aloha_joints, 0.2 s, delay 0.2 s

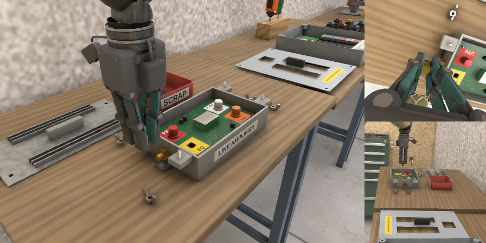R joints 128 28 61 100 -58 -77 72, 720 -40 96, 0 0 -100, -21 -98 0, 14. Torso joints 454. Camera 466 253 352, 44 -73 -52, -86 -51 -1
[2.228, 0.483, 1.065, 1.745, -1.020, -1.338, 1.257, 0.13, 0.454]

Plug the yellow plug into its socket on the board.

[2.282, 0.642, 1.025, 1.887, -1.054, -1.352, 1.239, 0.00, 0.455]
